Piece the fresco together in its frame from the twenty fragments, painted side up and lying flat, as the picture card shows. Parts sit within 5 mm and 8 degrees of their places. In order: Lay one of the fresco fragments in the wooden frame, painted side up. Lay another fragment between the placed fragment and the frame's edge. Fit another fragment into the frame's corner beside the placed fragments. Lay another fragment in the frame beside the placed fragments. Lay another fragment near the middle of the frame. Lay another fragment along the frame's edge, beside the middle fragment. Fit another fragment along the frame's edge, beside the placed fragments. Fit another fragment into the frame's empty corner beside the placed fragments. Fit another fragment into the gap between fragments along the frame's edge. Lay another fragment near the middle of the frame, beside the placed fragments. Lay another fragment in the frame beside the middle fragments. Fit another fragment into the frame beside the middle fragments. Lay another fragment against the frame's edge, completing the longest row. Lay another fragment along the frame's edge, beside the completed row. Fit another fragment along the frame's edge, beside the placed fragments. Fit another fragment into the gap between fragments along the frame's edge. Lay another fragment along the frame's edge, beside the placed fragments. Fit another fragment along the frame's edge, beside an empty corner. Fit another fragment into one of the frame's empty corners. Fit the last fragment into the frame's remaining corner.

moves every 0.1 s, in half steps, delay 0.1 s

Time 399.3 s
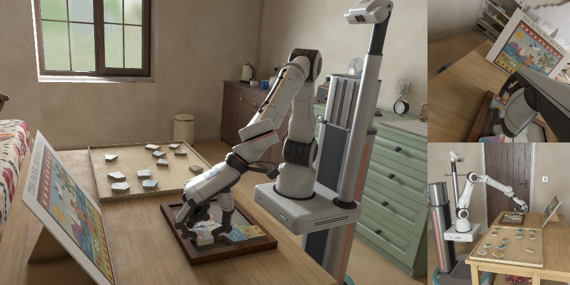C517 R503617434499600496406498466021t524537655i524595657m509563589r485561580l469560573e578513539

R501506504500498500500
R501508504
R501508504
R501508504
R501508504
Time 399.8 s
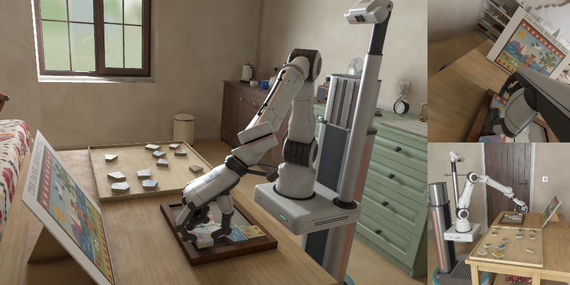C517 R503619435499600496407498464021t524537655i524595657m509563589r485561580l469560573e577513538

R500506506
R500506506
R499508504
R499510502
R500506500
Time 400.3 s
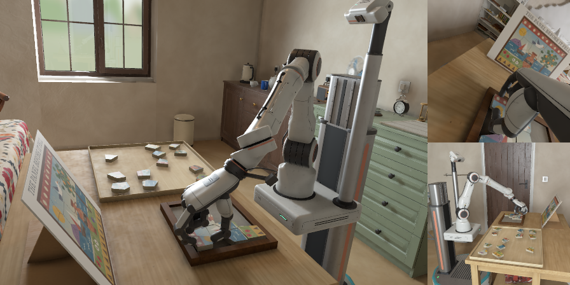C517 R503622436499600496407498464021t524537655i524595657m509563589r485561580l469560573e577513538

R502502501
hold
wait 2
R499498502t500506498i501494498
Rt501500500i500499500
Rt500499500i500501500
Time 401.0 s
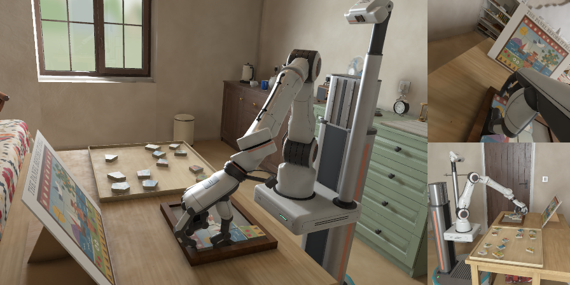C517 R503623435499600496407498464021t524537655i524595657m509563589r485561580l469560573e577513537

Rt500498500i500502500
Rt499497500i500503500
Ri499503500m500500501r500500501l500500501
Rt499500500m500499507r500498506l500500504
Ri500501499m500499508r500498505l501497507
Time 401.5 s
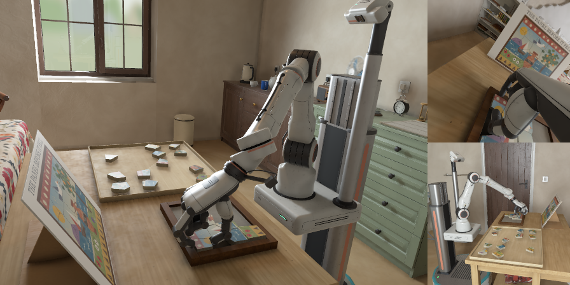C517 R503623435499600496407498464026t524534655i524598657m509563590r485560581l468560573e577513537

R501494503i500500499m500500509r501496506l502495506
R501486503t500500499m500500508r501497505l501497505
R500476508m500499507r500498505l501498504
R497470518r500500503
R493474544500504500500m500500502r500500502l501500502
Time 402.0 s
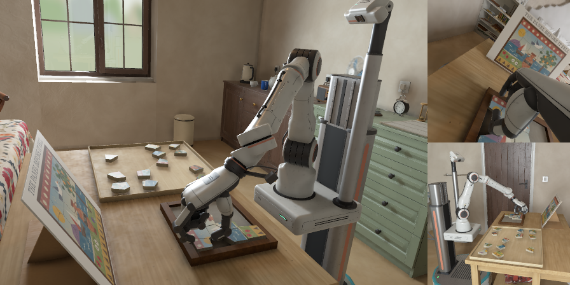C517 R503620436499600496407498464024t524535654i524598656m509562604r486556591l470555582e577513539

R486486577500508500500m500500501r500501502l500501502
R480496605501512498500
R477498621501514498500r500501502
R475498626502514501500
R475500633502514501500
